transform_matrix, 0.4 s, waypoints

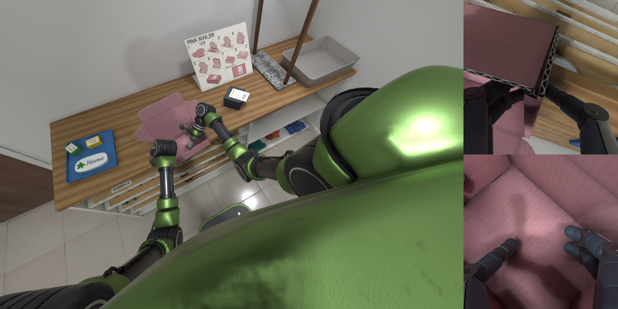R 610 -33 822, 36 43 -83, 84 -54 8, 59, tips 0 -39 145, 12 38 147, -12 37 146. L 562 111 832, 48 -9 -87, -20 96 -21, 18, tips 0 10 143, 12 -26 145, -12 -25 145. Base. Camera 85 -29 1593, 38 -21 -90, -48 -87 0
right matrix: 0.412 0.837 0.359 0.610 0.722 -0.540 0.432 -0.033 0.555 0.081 -0.828 0.822; gripper: 0.059; thumb: 0.000 -0.039 0.145; index: 0.012 0.038 0.147; middle: -0.012 0.037 0.146
left matrix: -0.853 -0.200 0.482 0.562 -0.275 0.957 -0.089 0.111 -0.443 -0.209 -0.872 0.832; gripper: 0.018; thumb: 0.000 0.010 0.143; index: 0.012 -0.026 0.145; middle: -0.012 -0.025 0.145
base: 0.000 0.000 0.000

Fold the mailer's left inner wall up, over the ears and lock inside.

right matrix: 0.408 0.837 0.366 0.610 0.731 -0.539 0.418 -0.033 0.547 0.097 -0.832 0.812; gripper: 0.062; thumb: 0.000 -0.041 0.146; index: 0.012 0.037 0.146; middle: -0.012 0.038 0.147
left matrix: -0.846 -0.193 0.498 0.562 -0.321 0.928 -0.186 0.112 -0.426 -0.318 -0.847 0.838; gripper: 0.000; thumb: 0.000 -0.019 0.126; index: 0.012 -0.009 0.140; middle: -0.012 0.001 0.136
